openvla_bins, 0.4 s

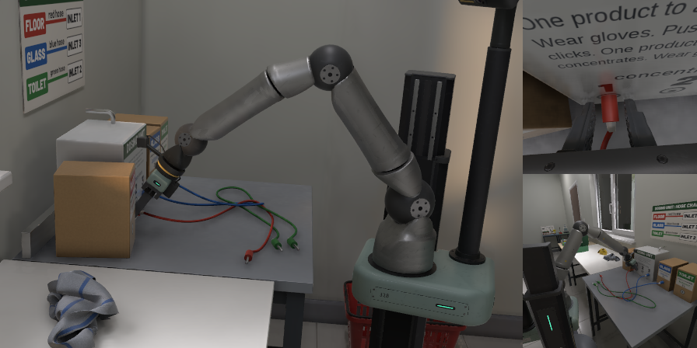R -301 85 1619, -62 74 27, 8 -28 96, 31. Base. Camera 615, 6 -96 -28

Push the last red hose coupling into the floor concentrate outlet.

129 126 127 128 128 128 80 128 128 128
